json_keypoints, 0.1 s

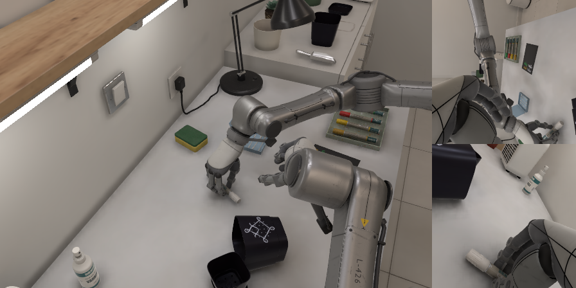R 741 0 767, 0 0 -100, 41 91 0, 11, tips 16 36 134, 26 63 135, 7 62 135, -11 44 66. L 568 127 1026, 69 -17 -70, 27 96 4, 45, tips 14 -21 134, 26 -81 135, 7 -81 135, -11 -43 72. Camera 423 674 1608, 33 -66 -67, -90 -43 -3
{"right": {"points": [741.2, 0.2, 887.0, 734.7, -13.8, 767.0, 747.4, 14.1, 766.9], "thumb": [16.1, 35.6, 134.0], "index": [25.7, 62.7, 135.4], "middle": [6.8, 62.2, 135.4], "ring": [-10.6, 43.6, 66.2]}, "left": {"points": [485.4, 147.6, 1110.6, 577.2, 158.3, 1027.6, 559.8, 96.3, 1025.3], "thumb": [13.7, -20.5, 133.9], "index": [25.7, -81.0, 135.4], "middle": [6.7, -81.4, 135.3], "ring": [-11.1, -43.5, 71.5]}}

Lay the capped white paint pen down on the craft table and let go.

{"right": {"points": [742.9, 7.3, 913.8, 738.8, -1.8, 793.8, 747.1, 16.4, 793.8], "thumb": [16.9, 49.9, 129.6], "index": [24.5, 56.1, 133.4], "middle": [6.4, 55.0, 132.3], "ring": [-10.6, 44.1, 63.2]}, "left": {"points": [485.6, 147.6, 1110.7, 577.5, 158.6, 1027.7, 559.9, 95.9, 1025.4], "thumb": [13.5, -20.3, 134.6], "index": [25.7, -80.9, 135.4], "middle": [6.8, -81.5, 135.3], "ring": [-11.0, -43.5, 71.6]}}
